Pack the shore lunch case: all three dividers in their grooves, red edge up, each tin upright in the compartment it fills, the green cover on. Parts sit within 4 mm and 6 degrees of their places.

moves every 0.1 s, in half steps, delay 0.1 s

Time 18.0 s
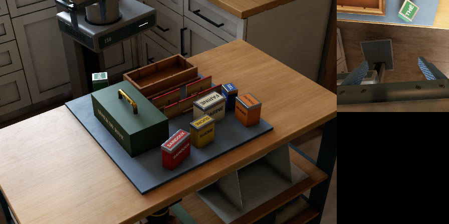C537 R421694637500600499426500432110e423596716

hold
B505500496
B516500487
B531499473
R501502496 B545498461
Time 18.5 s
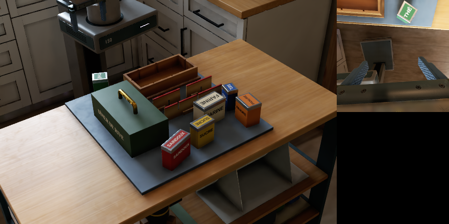C537 R421694630500600499423500436110e426596711

B554498455
B557498455
B554498456
B547498461
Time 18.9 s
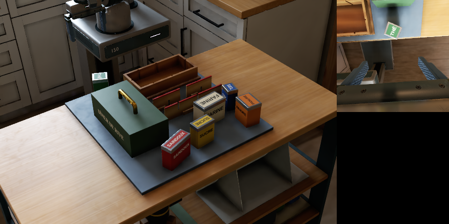C537 R422694612500600499416500446110e437596690

B536499471
B521499484
R500498503
hold
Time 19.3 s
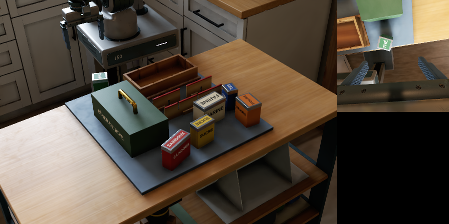C537 R421694603500600500413500451110e441596680

hold
hold
hold
hold
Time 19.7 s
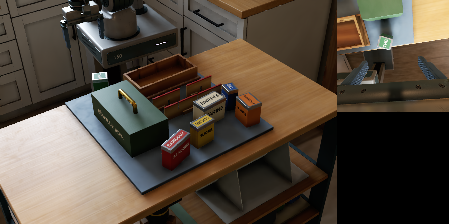C537 R421694604500600499413500451110e441596681

R514504496500506500460 B500500500
R532510491500514500460
R553516486500524500460
R570520482500534500460
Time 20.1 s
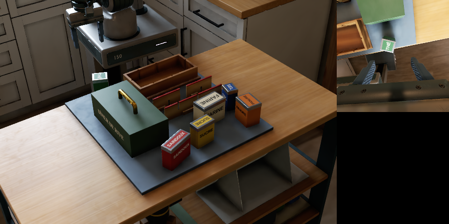C537 R428696602500600499408500460069e443597679

R580524480500538500460
R580524480500538500486
R580524480500538500500
R580524480500538500500
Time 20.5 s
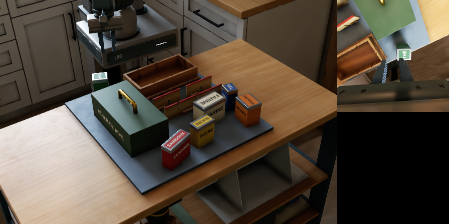C537 R447702597500600500400500492026e451598674

R581524479500538500500
R581522479499538499500
R580524480499538499500
R580524480500538500500
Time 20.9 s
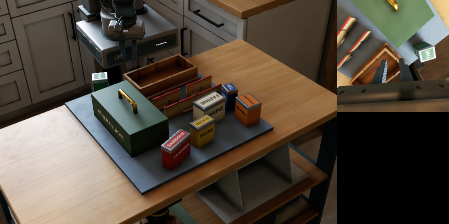C537 R463706593500600499401500517026e462601668

R581524479500538500500
R580524478499538499500e563526481
R578524479499538499500
R580524480500538500500
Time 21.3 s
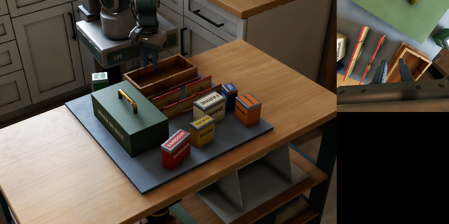C537 R483712588500600500412500548026e475607664

R580524480500538500500
R580524480499538499500
R578526479499538499500
R578526479499536499500
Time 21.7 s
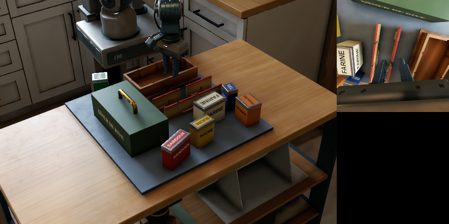C537 R500718583500600499430500571026e488615660

R570526482501532499500
R559526486501526499500
R539524490499518499500
R521520495499512499500
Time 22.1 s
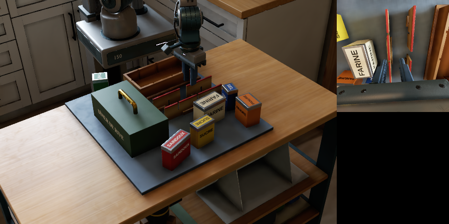C537 R511723581500600500442500582026e497623658

R508510497
hold
hold
hold
hold
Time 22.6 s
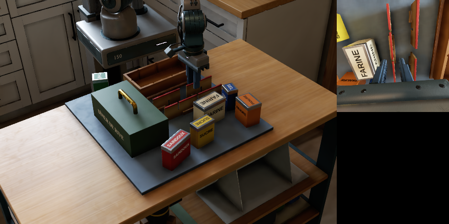C537 R512724580501600500444501583026e498624657

R500512500
R500526500
R501542499
R501552499
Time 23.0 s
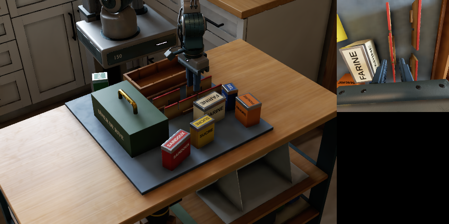C537 R512729580501600500444501583026e499626655

R500554500
R499546499
R500534500
R500522500
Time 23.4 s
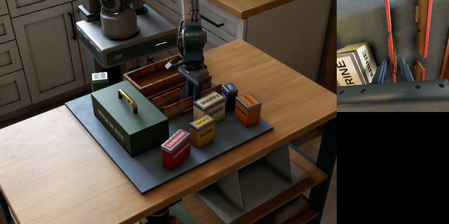C537 R512740580501600500444501583026e501630652

R499510501
hold
R500500500
R501500499499500501474
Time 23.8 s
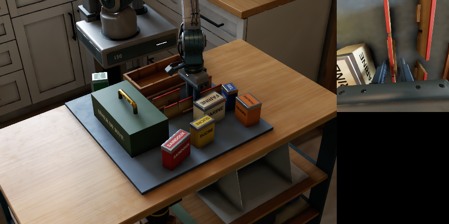C537 R512741580501600500444501583021e501631651

hold
R500500500500500500500
hold
R500496500
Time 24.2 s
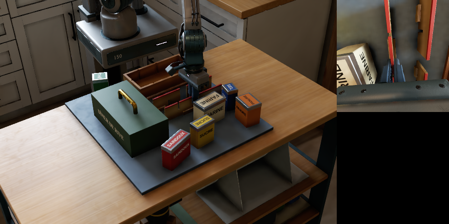C537 R512741580500600499444501583004e502631651

R500484500e502496510
R499466501
R492442512
R483428525
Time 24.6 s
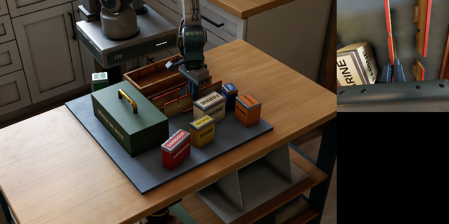C537 R511732581500600499444501583004e500628655

R467436548
R454456569
R447476579
R445488582
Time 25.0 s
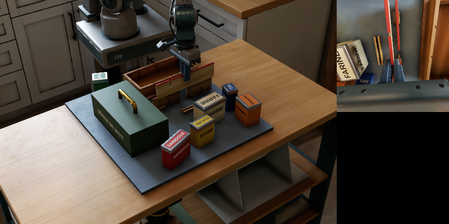C537 R501723597501600499444501583004e491615667

R445492582
R445492582
R445492582e443460551
R447494579
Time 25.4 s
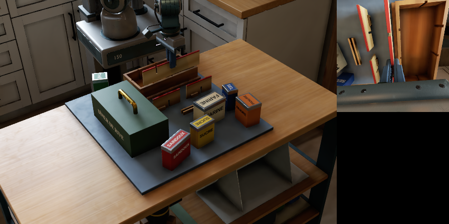C537 R489722615501600499444501583004e478605678

R455500570
R463504556
R476508535
R485512519
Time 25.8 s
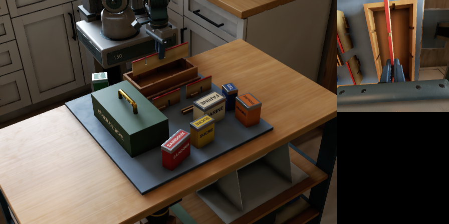C537 R482723625500600499444501583004e467600684

hold
R499502501
hold
hold
R501506499497500503500
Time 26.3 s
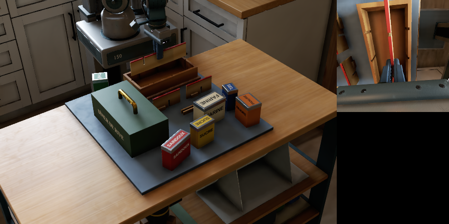C537 R482724626500600499445501583004e467600684

R503512497496500507500
R504516498
R501518499497502503500
R500516500
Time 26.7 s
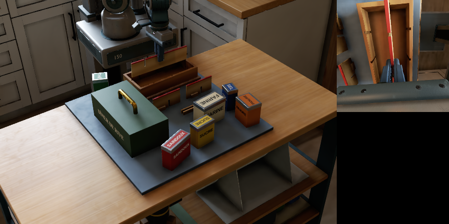C537 R482727625497600497445501584004e472602683

R504514504500500500500
R504520504501500499500
R504528504503500497500
R504538504503500497500
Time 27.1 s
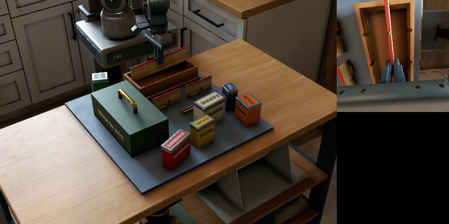C537 R482731625500600499445501584004e474603680

R506544505501498499500
R506544505500498500500
R504544504
R499524499
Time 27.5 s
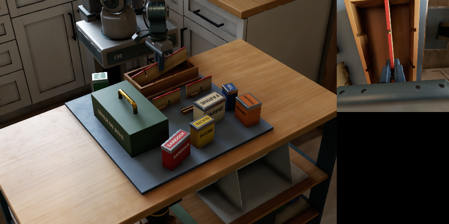C537 R483738626500600499445501583005e479606675

R499514499500500500500
hold
hold
R499502499
R499494499499500501500
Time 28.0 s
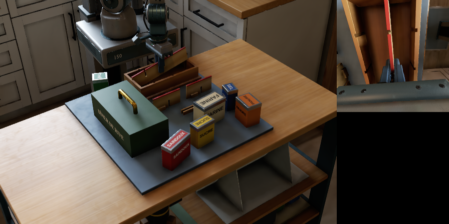C537 R483738626500600499445501583004e479606674

R496486499495500506500
R496480499493500510500
R499482499493500510500
R500484497493500510500
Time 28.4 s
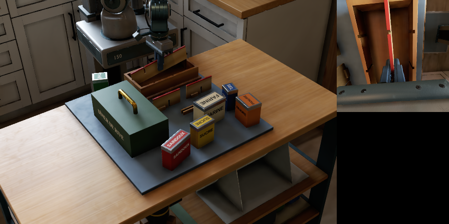C537 R482735625495600495445501584004e480605680

R499486499493500510500
R500490500495500509500
hold
hold
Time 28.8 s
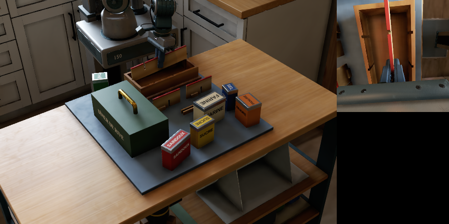C537 R482733625489599492445501584004e482605684

hold
R499500499
R497502497499500501500
R497506497
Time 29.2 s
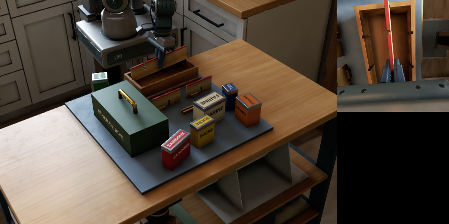C537 R482733625488599492445501584004e482606684

R497512500499500501500
R499518501497500503500
R500524500496500504500
R503528500496500504500
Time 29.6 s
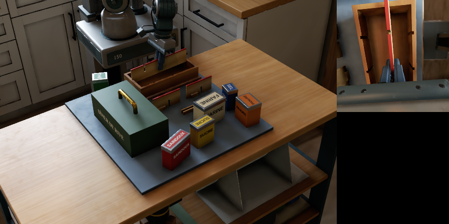C537 R482737625486598489445501583004e486608683

R503530503499500504500
R503530503
R501526501
R501516501
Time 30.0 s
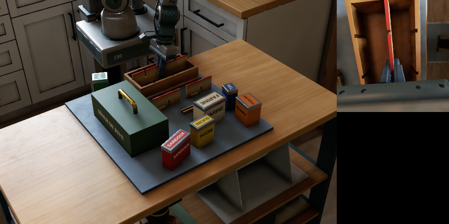C537 R482743625484598489445500584004e491611680

hold
hold
R501500501500500500511
hold
hold
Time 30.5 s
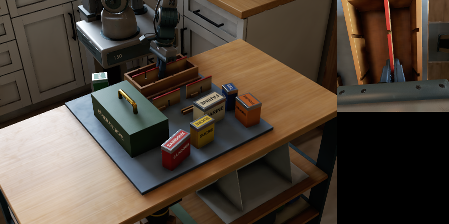C537 R483744625484598489445500584015e492612679

hold
R499496499
R500482500
R500464500
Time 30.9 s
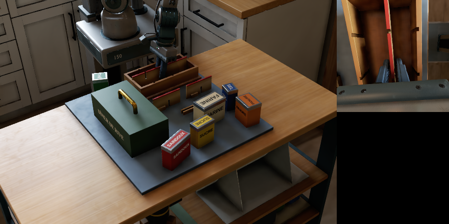C537 R483742625484598489445501584015e491611681

R500436500
R505418494500500500511
R529426480501500496500
R555446460504500493500
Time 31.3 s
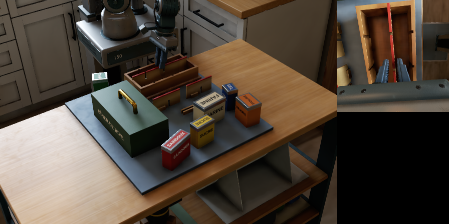C537 R484728625485598489445501583026e482605689

R575470447508500491500
R584488443509500490500e545528462
R585494442508500488500
R582496442506500487500
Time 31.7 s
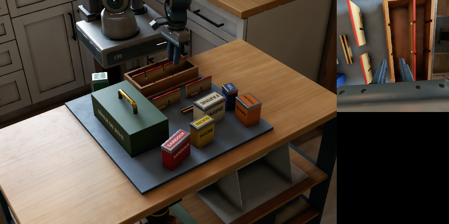C537 R500723613492600495445500584026e489610682

R571500448507500490500
R559506459505500491500
R538512475503500494500
R519514488501500496500
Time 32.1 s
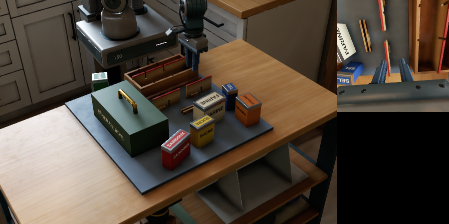C537 R515723603499600499445500584026e496616674

R505508494
hold
R500500500
hold
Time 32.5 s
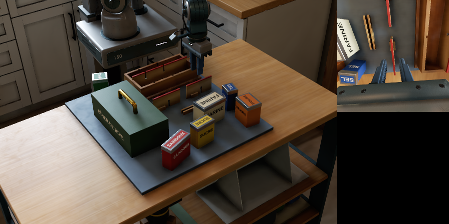C537 R516725602500600499445501584026e496617673

R500502500
R500512500
R500524500
R500540500
R500552500
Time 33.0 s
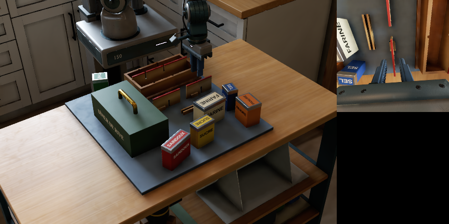C537 R516728602500600499445501584026e498619671

R500552500
R500546500
R499534499
R500522500
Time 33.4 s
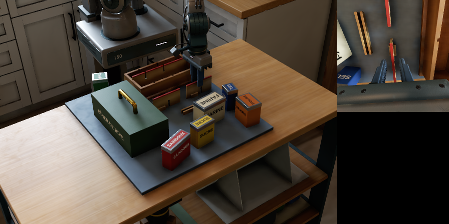C537 R516740602500600499445501584026e502623667

hold
hold
R500500500500500500474
hold
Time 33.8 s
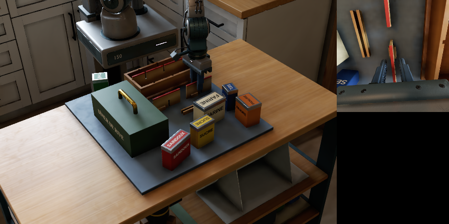C537 R516741602500600499445501584026e502624667

R500500500
hold
R500496500
R500482500
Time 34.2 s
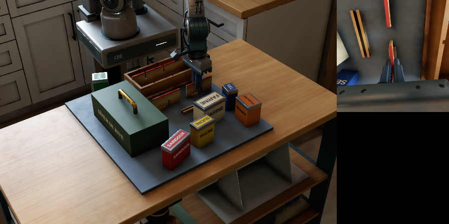C537 R516741602500600499445501584004e502624667

R499464501500498500500
R493446505500490500500
R489436509501482499500e469466526
R484452512500474500500
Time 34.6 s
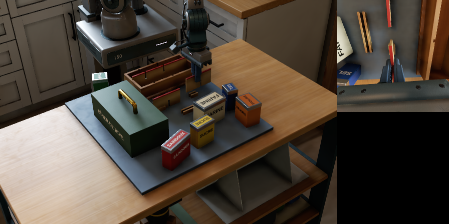C537 R514729603501600499437501578004e497618671

R480478517500468500500
R478490518500464500500
R477492517501464501500
R478492518501464501500
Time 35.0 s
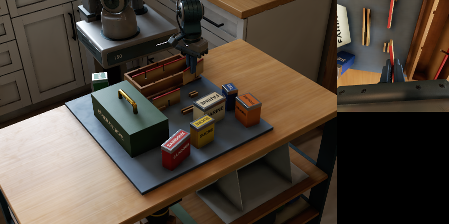C537 R510726607500600500419501558004e491613673

R478494518500464500500
R477492517500464500500
R478492518500464500500
R480492517500466500500
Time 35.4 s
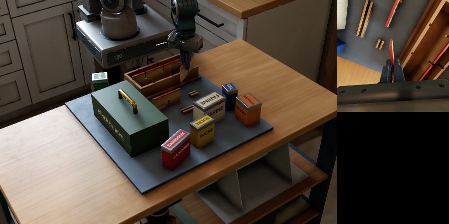C537 R506725610501600499407501537004e484608674

R478492518501466501500
R478492518501464501500
R478492518500464500500
R477492517500464500500
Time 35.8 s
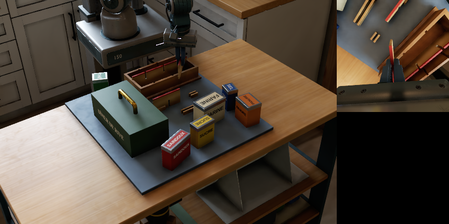C537 R500723615500600500400500508004e477605675

R477492517500464500500
R478492518500464500500
R478492518500464500500
R477492517500464500500
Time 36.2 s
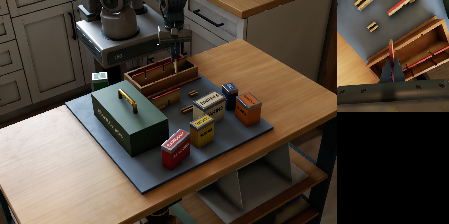C537 R495721619500600499402500480004e470602677

R477492517500466500500
R478492518500466500500
R480494517500466500500
R482498514500470500500
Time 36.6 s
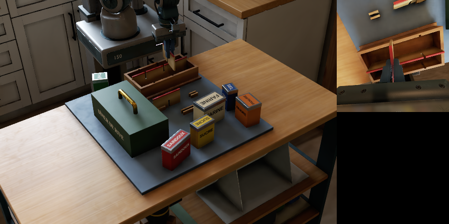C537 R491720622501600499409500458004e463599679

R485502513501474501500
R489508509500482500500
R493512505500492500500
R497510500
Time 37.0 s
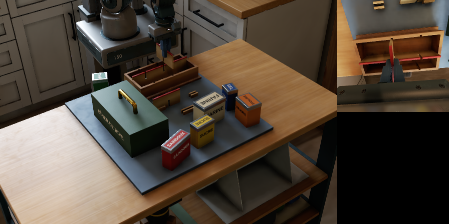C537 R489722624501600500416500446004e462599679

R500504500500498500500
hold
hold
R500508500506500505500
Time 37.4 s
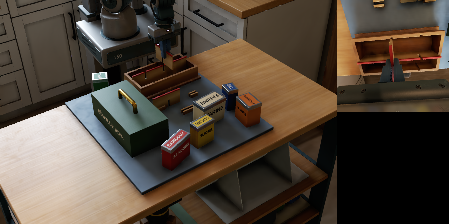C537 R489722624501600500416500445004e462599678

R501518501512500508500
R503526500510500507500
R499528499504500504500
R500522497
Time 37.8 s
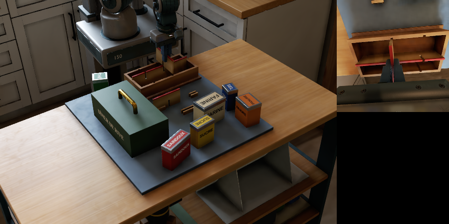C537 R489728624496600506416500445004e469602674

R503514497
R503512500494500495500
R500516506488500492500
R499518504
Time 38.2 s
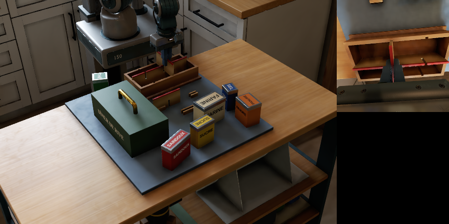C537 R489731624499600500416499445004e470602674

R500522503497500497500e512506495
R501528501e519510488
R500530503e520512483
R501528501e517510481
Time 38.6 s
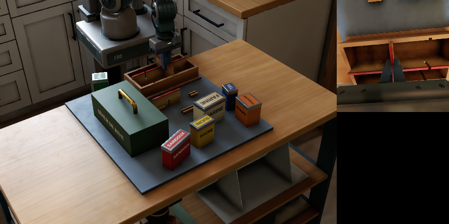C537 R489736624499600500416499445004e473604671

R500524500e513510482
R500514500e509506490
hold
R501502501
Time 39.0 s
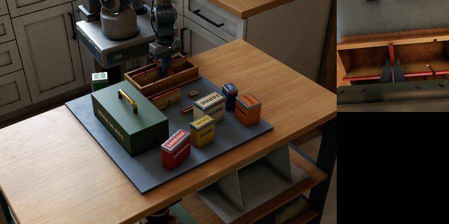C537 R489739624500600500416500445004e475606669

hold
R501502501500500500511
hold
hold
hold
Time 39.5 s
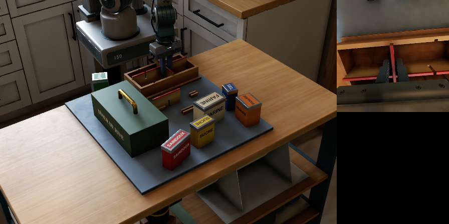C537 R489740624500600500416499445015e475606669

R499496499
R499480499
R500460497500502500500
R501438487500514500500
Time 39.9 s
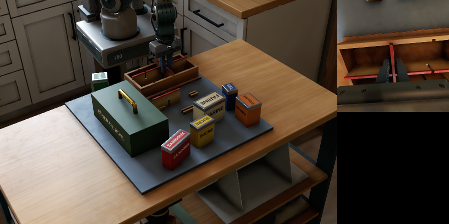C537 R489735624500600500416500446015e473604672

R500428476500526500511
R498446469500532500500
R498470466500536500500
R498488463500538500500
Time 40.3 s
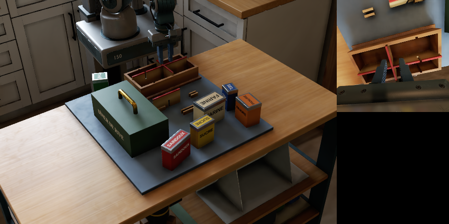C537 R488723617500600500405500470026e468601676

R498494463500538500500
R498498463500538500500
R500500465500538500500
R500500465500538500500
